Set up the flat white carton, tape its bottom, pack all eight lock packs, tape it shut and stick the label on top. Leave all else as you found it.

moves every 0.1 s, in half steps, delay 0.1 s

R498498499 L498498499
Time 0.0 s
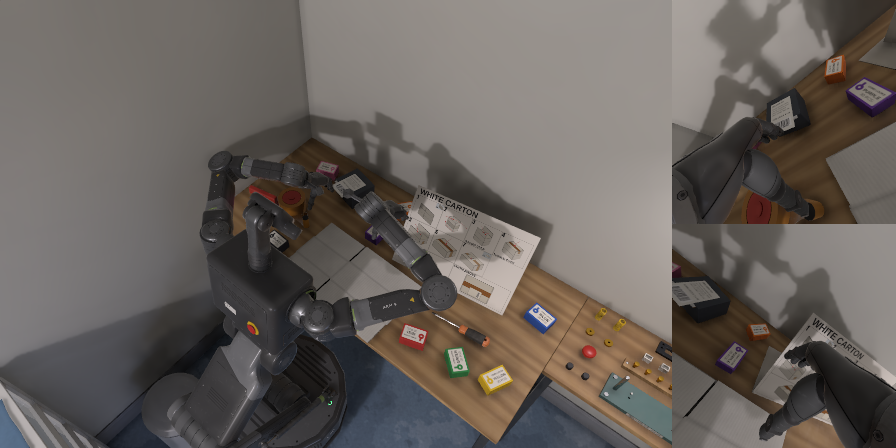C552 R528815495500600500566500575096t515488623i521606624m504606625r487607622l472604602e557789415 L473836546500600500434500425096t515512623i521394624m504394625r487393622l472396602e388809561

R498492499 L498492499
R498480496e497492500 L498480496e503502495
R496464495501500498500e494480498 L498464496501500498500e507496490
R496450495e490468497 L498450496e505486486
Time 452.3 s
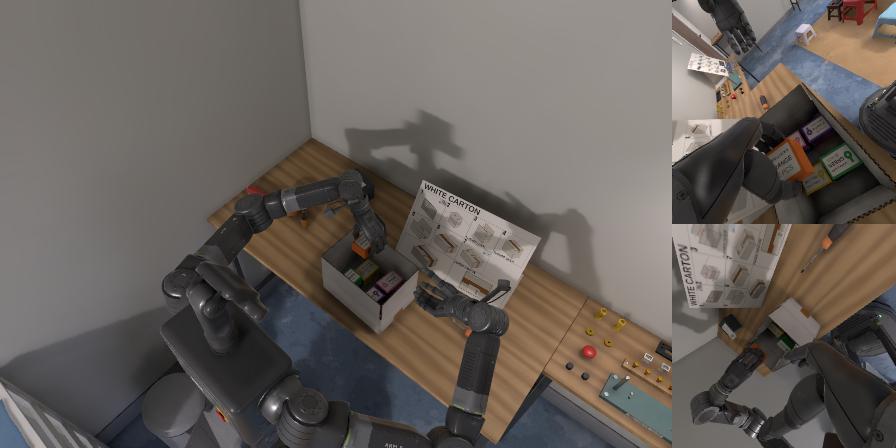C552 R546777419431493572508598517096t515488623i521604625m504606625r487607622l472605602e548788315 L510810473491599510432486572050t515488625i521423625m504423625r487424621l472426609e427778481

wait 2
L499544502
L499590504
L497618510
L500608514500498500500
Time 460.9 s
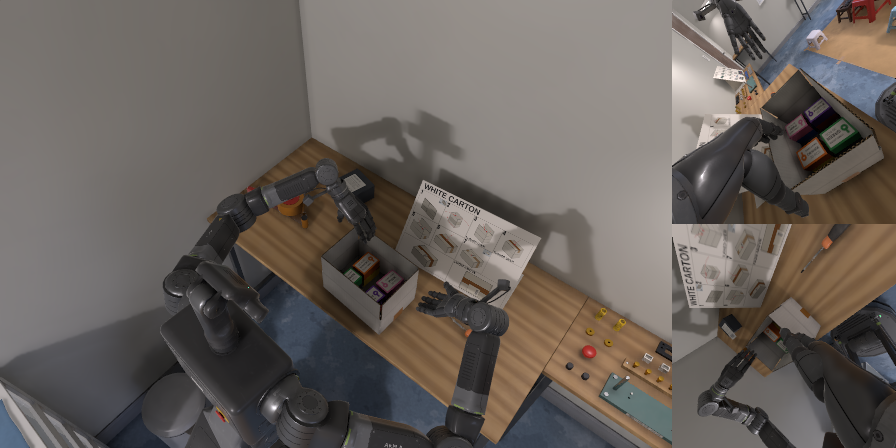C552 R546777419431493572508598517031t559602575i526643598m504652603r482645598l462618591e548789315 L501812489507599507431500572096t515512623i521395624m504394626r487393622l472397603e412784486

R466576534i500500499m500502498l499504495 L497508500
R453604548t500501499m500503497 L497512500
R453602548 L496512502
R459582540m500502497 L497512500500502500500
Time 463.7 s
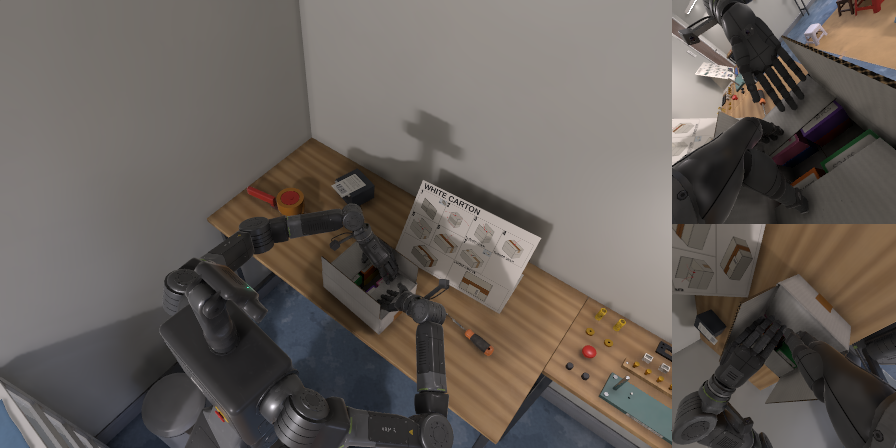C552 R520818446431493572508598517030t556604574i526643596m505653602r482645598l461619590e541809330 L520844471508599507432500573096t516509624i521395624m504395625r487393622l472397603e426798476

R560440454501498496500m499503495 Lt501499500
R562432448501496488500m500499501
R543444454500492476500m501498503 Lt501500500m499496499
R514460466500488456500m501497504 Lt500499500
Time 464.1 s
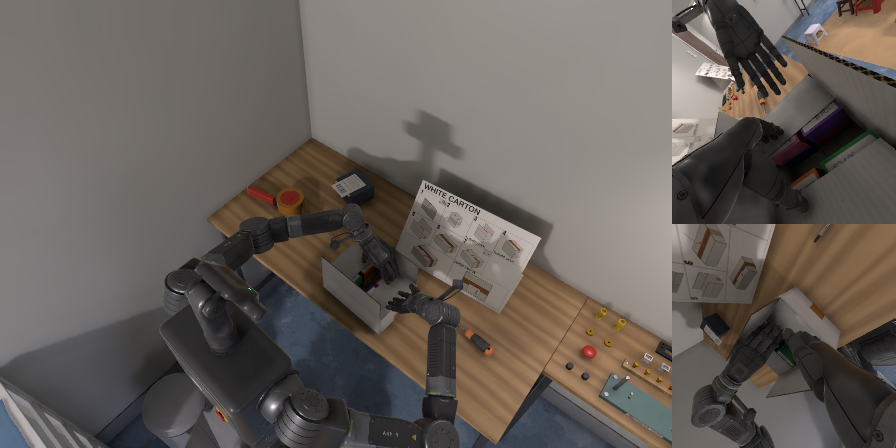C552 R531808438429497571512598517031t556604574i526643596m504656599r482645598l461621588e544802324 L520844471508599507432500573096t516510624i521395624m504395626r487393622l472397603e426798476

R487474476499484436500 L496506499t500499500
R464488484500482421500 Lt500499500m500497500
R452498488501482412500 Lt500499500
R447500489502480408500
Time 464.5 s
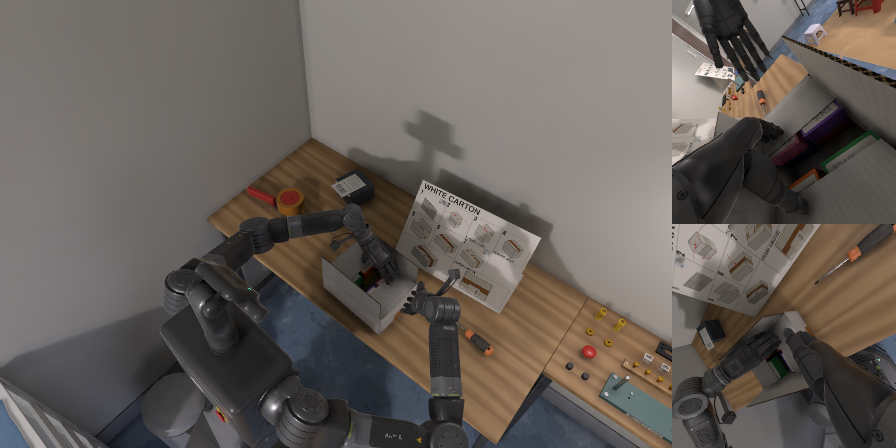C552 R529805434427523564545587519030t556604574i526643596m505653602r482645598l461621588e546796322 L520844470508599507432500573096t515511623i521395624m503394625r487393622l472397603e426798476

R447502489500480407500
R445502490500480407500 Lt500499500
R444506492499482408500 Lt500498500
R446512493500480407500e502492556 Lt501497500
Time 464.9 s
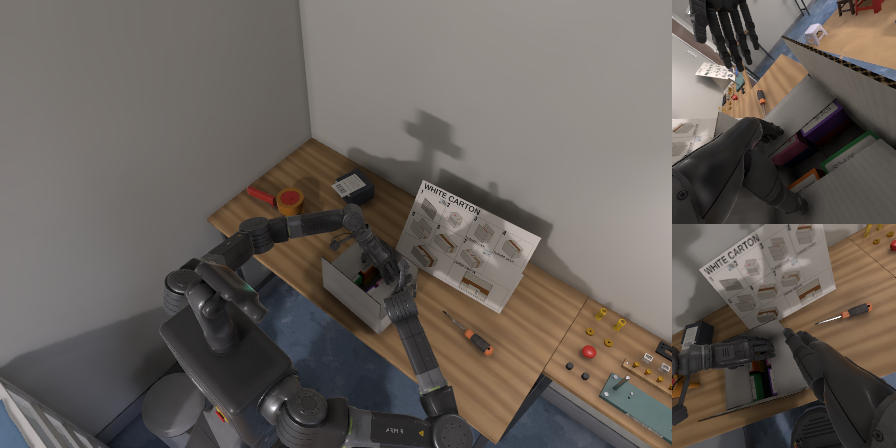C552 R519808431450567555587539530030t556604574i526643596m505653602r482645598l461621588e548791328 L520844470508599507432500573096t515511623i521395624m503393625r487393622l472397603e426798476

R451524499500480407500e498500565
R460540508500480407500e492512570 Lt501497501m501498500
R467556516500480407500e484526574
R473568520502480408500e474534570 Lm501499500
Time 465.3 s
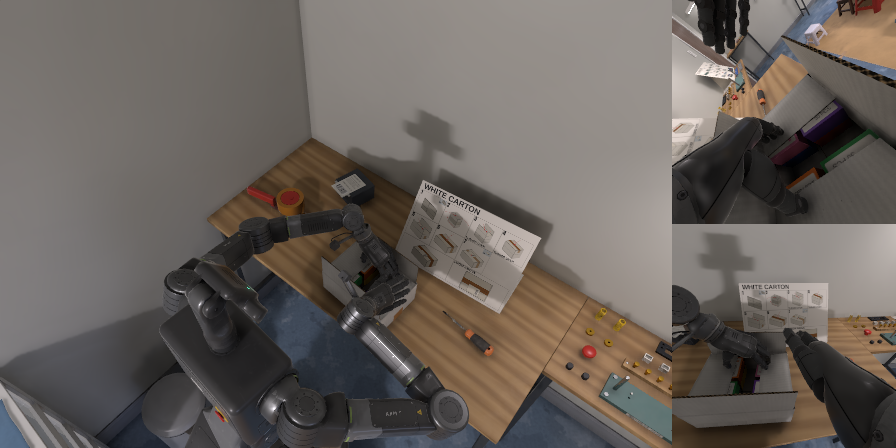C552 R512815431493586551589482542030t556604574i526643596m505653602r482645598l461621588e547792341 L520844471508599507432500573096t516510623i521395624m504393625r487393622l472397603e426798476

R474574523501482410500e475538566
R469572522502482418500e468538566
R458566521503486431500e464538568
R443558518502490450500e456542569 Lm501499501
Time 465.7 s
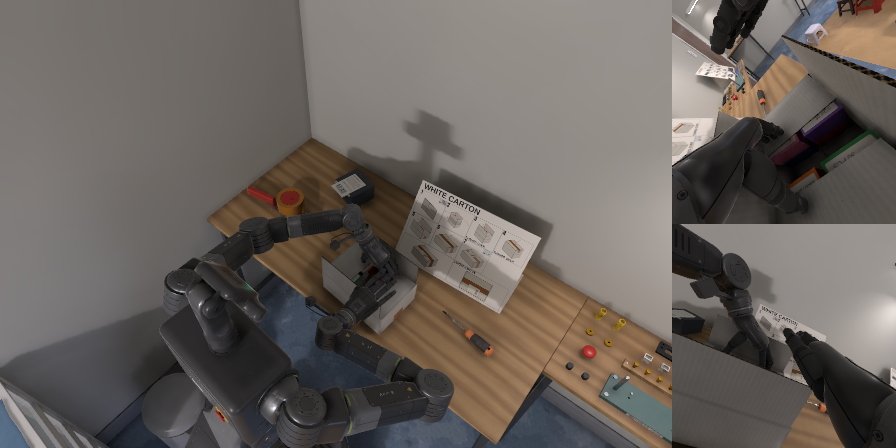C552 R508829435534577553559438552030t556604574i526643596m505653602r482645598l461621588e541800354 L520844471508599507432500573096t516510623i521395624m504393625r487393622l472397603e426798476

R431546517501494471500e450550560 Lt500498500
R428540515499496487500e444568536 Lm501500501
R437534512e446576513
R460532511e455568495 Lt500498501
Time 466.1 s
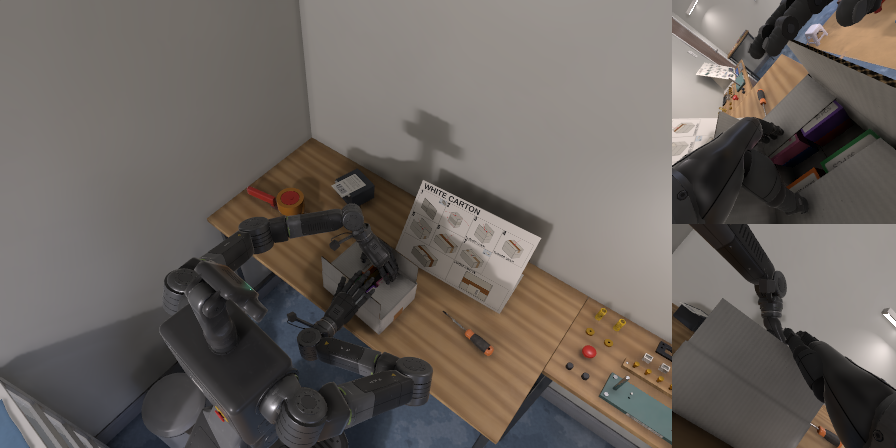C552 R498837439546569556544428553030t556604574i526643596m505653602r482645598l461621588e533808362 L520844471508599507431501573096t516509623i521395624m504392626r487393622l472397603e426798476

R483528513e470550483 Lm501501500
R506526519e484532478
R520526524l501500499
R531522529i500499501 Lt500498500
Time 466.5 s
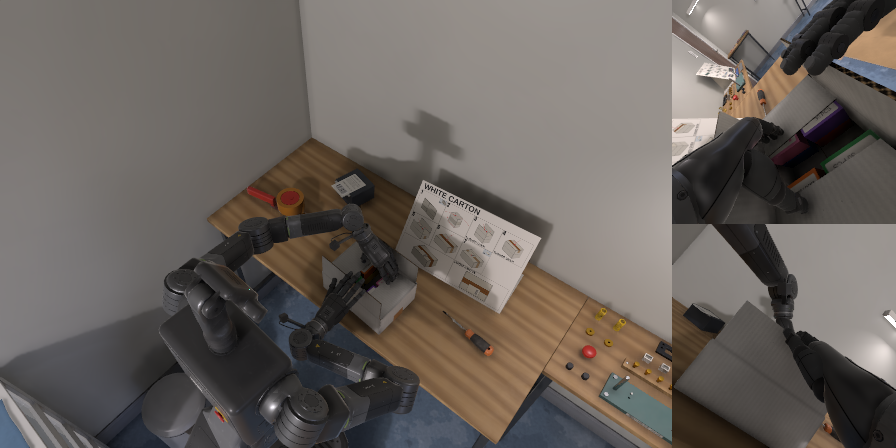C552 R493843442547569556544427553030t556604574i526644595m505653602r482646596l460622586e526819360 L520844470508599507431501573096t515510623i521395624m504393625r487393622l472397603e426798476

R533524529i501499502l500501498
R533526529
R529524525r501497504 Lm500501500
R518518516r501496504l500500499
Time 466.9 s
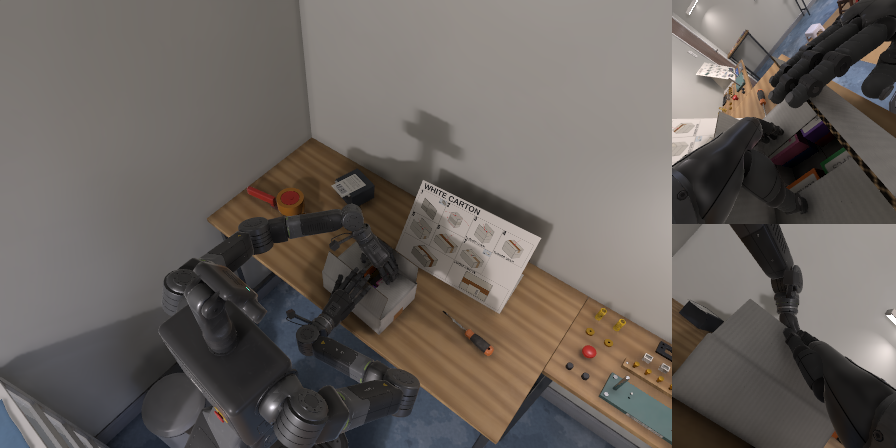C552 R498845447547568556543427552031t556604574i527646594m505654601r482647595l460623585e527818359 L520844470508599507431500573096t515509623i521395624m504393625r487393622l472397603e426798476

Rm500499502r501496504l500499498
Ri501497504r501496504l500500498
Rr501497504
Lt501498500
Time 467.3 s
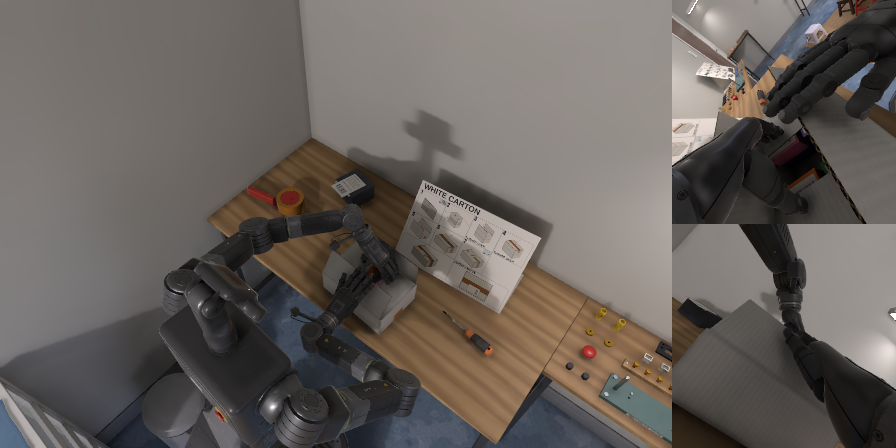C552 R500847449547568556544427552032t556604574i527646594m505655601r482645596l460624583e527818359 L520844470508599507432500573096t515510623i521395624m504393625r487393622l472397603e426798476

Rm499498503r501496505 Lm501502500
Ri501496504r501496504l500500501
Ri501496504r501496504 L497476505503500500500t500487503i500505501m500507500r500506500l500505503
R501506498m500496504r501497504l500500502 L494424515505498496500t500482502i500510501m500512501r500512500l500509505
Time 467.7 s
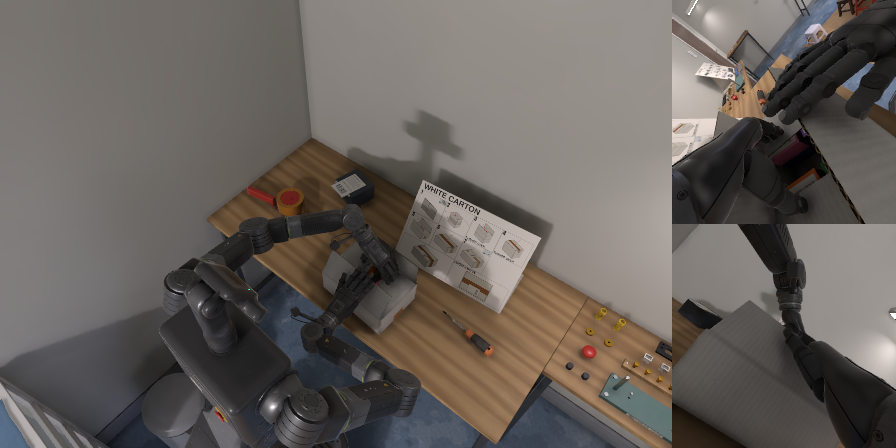C552 R500847449547568556544427552031t556604574i527644596m504655600r482644597l460624583e527818359 L520843470508599507432500573096t515507623i521396625m504394625r487394622l472398604e426798476

Ri500495505m500495505r501496504 L487384532509498491500i500514501m500514501r500512500l500510505e475448531
Rm500496503r501497504l500499502 L473376547513498485500t500490500i500512500m500513500r500512500l500510504e459446537
Rm500499501l500499500 L465394559520500480500t500495500i500511500m500512500r500512500l500510502e444458536
R501508498i500495505l500499501e503494502 L466414569522498476500t499500500i500509500m500506500r500511500l500505501e442470530
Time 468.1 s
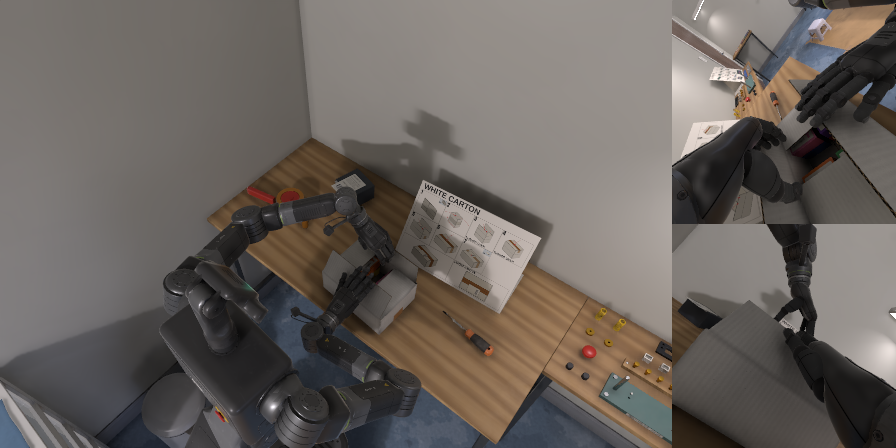C552 R500846449547568556544427552029t556604574i527643597m504651604r483645597l460624585e527818359 L516822479517597516431500572063t515490625i521413626m504412625r487411622l473412610e419789482

R504512501m500499501r500497504l500499501 L480442572518498481500t499500500i500504500m500505500r500505500l500502499
R508516506i500495505m499500500 L502464576512498487500t500499500i500503500m500504500r500503500l499498499
R510518507i500495505m500501499r500496504l500500499 L522490570507500493500t500496500m500502500l499499498
R511520508i500495506r501493507l500500499 L533508560t500500499i500501500m500501500l499494498
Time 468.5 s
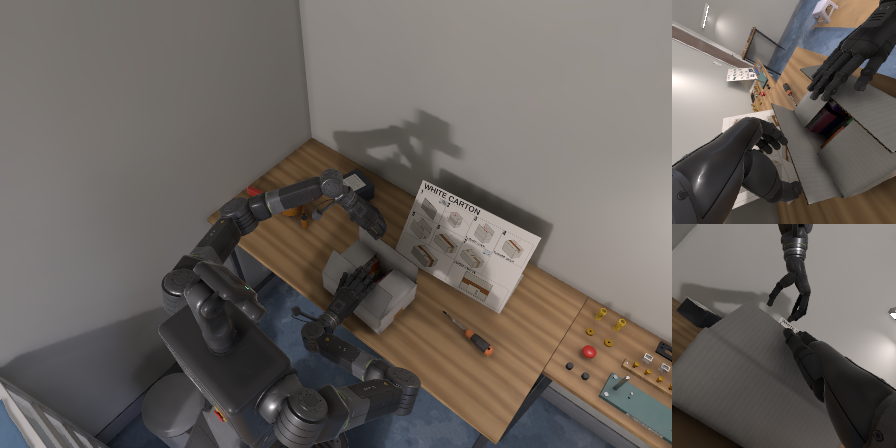C552 R502848450547568556544427552029t556604574i526642597m504652603r482645597l460622586e527817360 L516814494526593525430500572056t515489625i521418626m504418625r487417622l473417611e416786484

R511518505r501494505l500500499 L530522544t500498500i500502500m500502500l499499498
R506514502497498505500i501496505m500501499r501498502l500500498 L517532524t500501500i500500499m500501500
R503510500i501497503l500500498 L501536506t500499500i500499500
Ri501498502l500500498 L487536488i500499500
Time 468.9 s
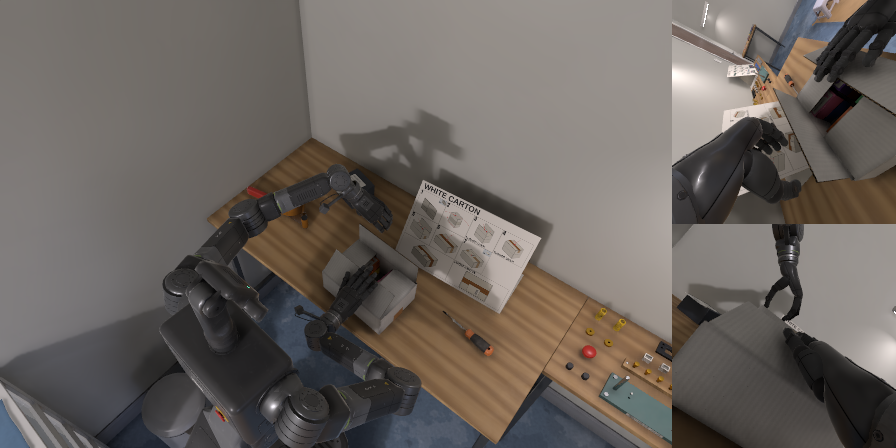C552 R503849452546569556544427553029t556604574i527642598m504653602r483643600l460622586e527818360 L520819500526593525430500572055t515488625i521419625m504419625r487418622l472416609e421786482

R500506497r501500500l499501497 L476530475
Rr500500499l499502496 L466524466
Rl499502495 L457520460t500501500
Ri501498502l499503494 L452526453e440520511
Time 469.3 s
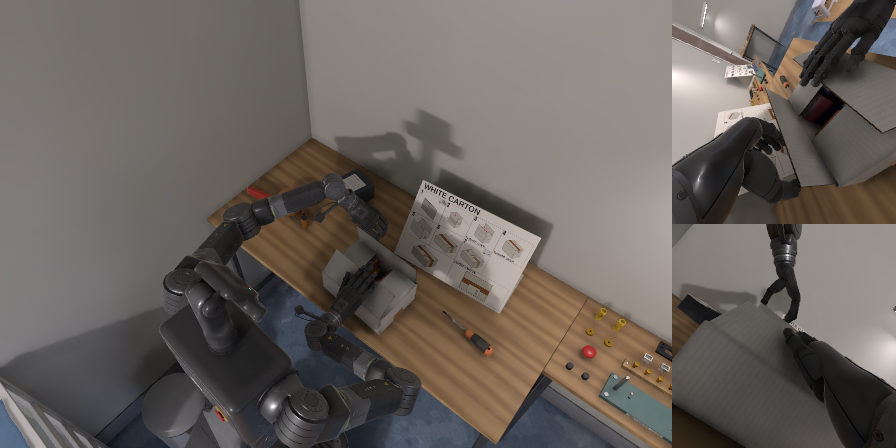C552 R503850452546569556544428553030t556604574i527643597m504654602r483644598l460623585e527818359 L515824496527593526430500571054t515488624i520418625m504419625r487418622l472416609e416790483

Rr500498502l499503494 L449534451
Rr500499502l499503494 L452542453i502501500
Ri500497504l499503493 L460550459
Rl500502497 L469554468
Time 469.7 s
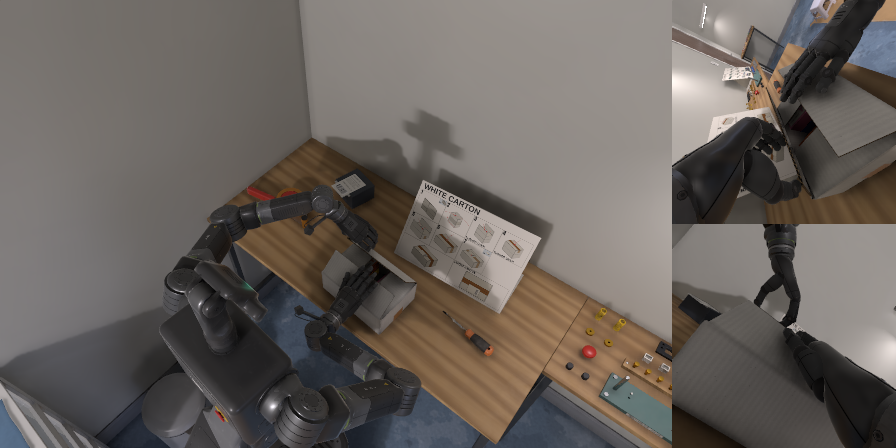C552 R503850452546569556544428553030t556604574i527644596m504654602r483645598l459626581e528818359 L506831487527593526430501571055t515488624i519418625m504419625r487418622l472416609e402796485

R501504498496500502500r500500501l500500501 L477552476i503501500
R503506500495500504500i500497503l500499502 L484546484
R504508501491500506500i500496504 L489538487i504501501
R507514500489500509500i501497503r500499502l500499502 L491528491
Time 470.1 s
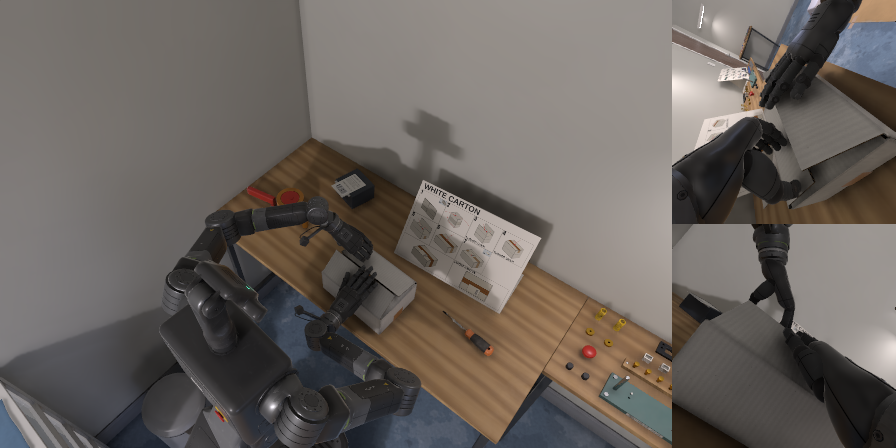C552 R503850452545570555545429554030t556604574i526644597m504654602r482646596l459625582e527818359 L503838484527593526430501571055t515488624i520418625m504419625r487418622l472416609e399799484

R507518500483500513500 L495518494
R507524500481500516500i501497503e509490501 Li503500500
R504526501479500519500r499498502 Li502500500
R504530498478500521500l500499501
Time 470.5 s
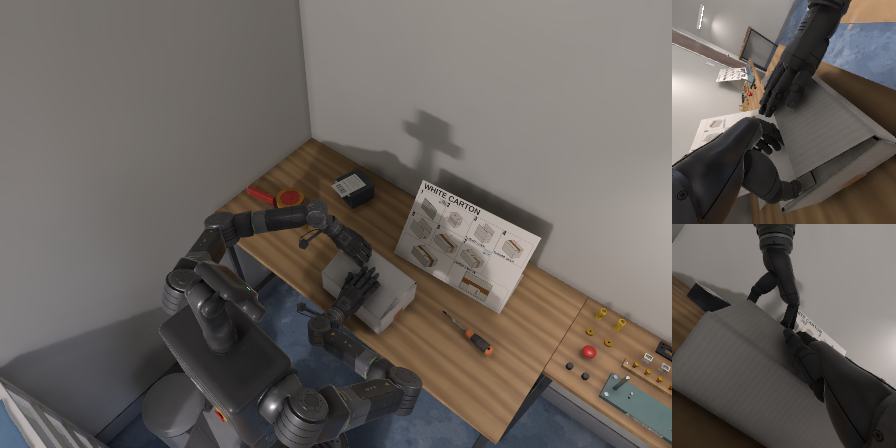C552 R504854452540578548550438560030t556604574i527643597m504654602r483646597l460624584e528817359 L503840484528593526430501571055t515488624i522419626m504419625r487418622l472416609e398800483

R502532497476500520500i500497503r499499501
R501534496476498520500i500498503r500499501
R499528494480500518500r500500499
Ri500499501r500500499
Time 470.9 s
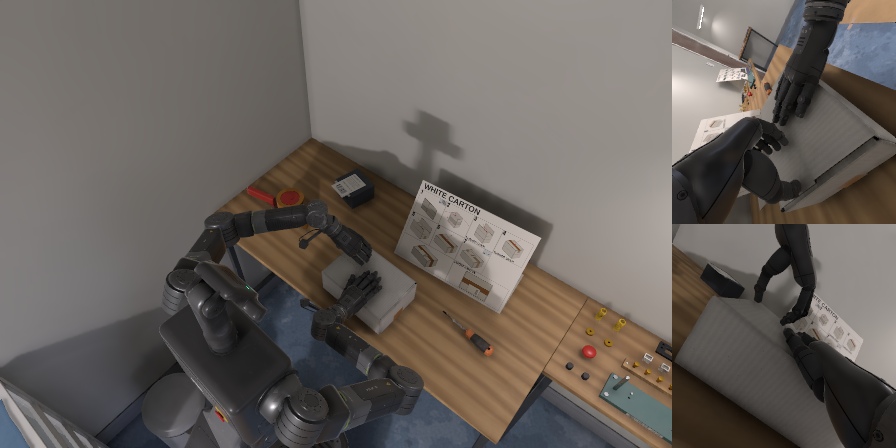C552 R503859452530588536556453568029t556604574i527642598m504654602r482644599l460623585e529816360 L503840483527593526430501571055t515488624i522419626m504419625r487418622l472416609e398800483

Ri500499502r500500499 Li501499500
Ri500498502m500499501r500498500
Rt500499501r500500498 Li500499500
Rm500498502r500500497
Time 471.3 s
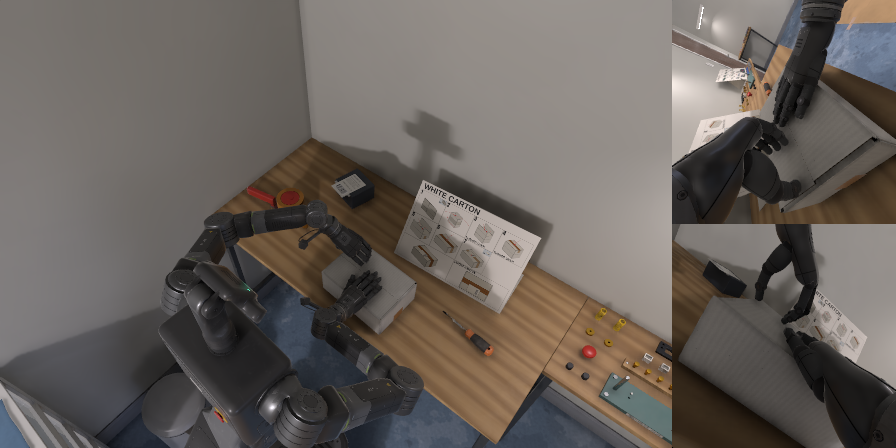C552 R503859451529589535557455568030t555605573i527644596m504654601r482645597l460624584e529816360 L502840483527593526430501571055t515488624i522419625m504419625r487418622l472416609e398800483

Rr500499499 L500498503t500497500i500503500m500503500r500503500l500504500
R503514500r500498502 L498466513t500495500i500505500m500505500r500505500l500505500
R503512502493498503500t500499502m500498503r500499503l500499501 L496428526t500495500
R501508508492498504500t501499502i499497504r500500502 L490404535t500496500i499502500m500501500r500503500
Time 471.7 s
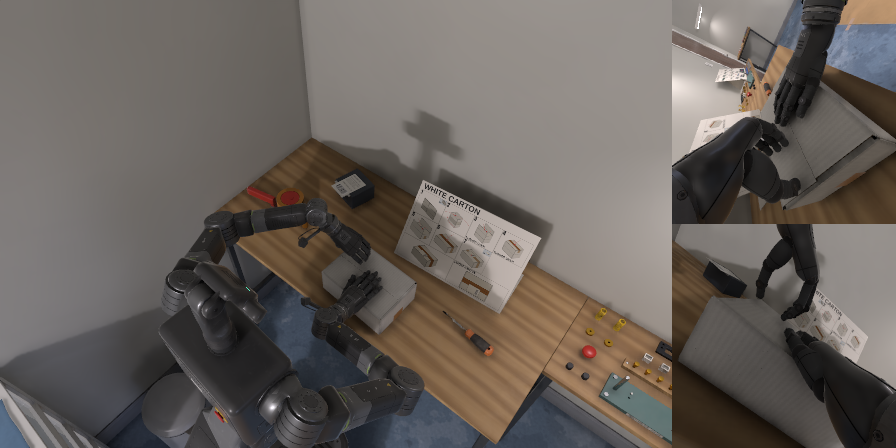C552 R503859451528589535557455569030t555605573i527644596m505655600r482645595l460624584e529816359 L502837485527593526430500572048t515485624i522422625m504422625r487421622l472420609e399800484

R502506514491496506500t500499502m500497504r500499502l501498502 L482412536t501490499i499504500m500503500e491454516
R505502521t501499502m500497503r501499502 L468428541499494502500t500499500i500501500m500501500
R508502523491496506500i501498503m501497503e504482518 L457446550497486500500t500502500
R511502525t501499501i501498502r501499502e504482518 L441468561493470500500m500499500
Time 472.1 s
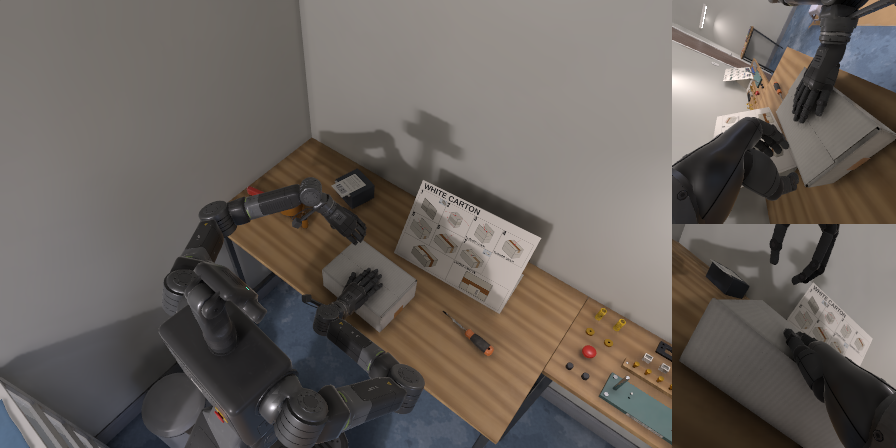C552 R504859455526590534557457571030t555604575i526644597m503654601r482645597l460623585e529814361 L496820493526593526427500569041t515481624i521425625m504424625r487423622l472420609e395790487

R517504524492496504500t502499501m501497503l501499502 L426486575490456497500i500499500
R514508518m501497503 L413504588487444498500
R511512508i501497502 L408514594484436498500
R506512502t502499500m501497503l500499501 L406520597484432498500
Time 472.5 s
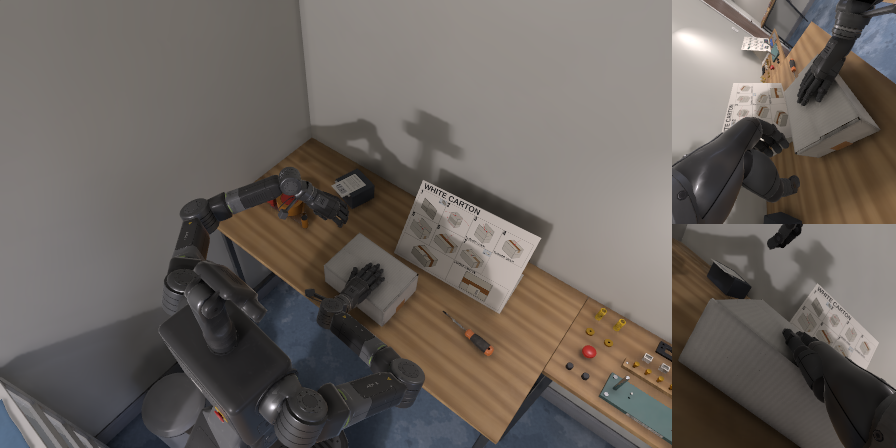C552 R506858458526591533555458572030t556604575i527643597m504653602r483645597l460623585e530813363 L480820509518595526409506540044t515483624i521424625m504424625r487423622l472420609e379789487

Rt501499500m501497504l501498502 L405520602484432498500
Ri500496504l500498501 L406522600484432498500e429482486
Rm501497504l500499501 L405522602484432498500e440480487
Rt502499500i500497504 L405520602486432500500e450482487
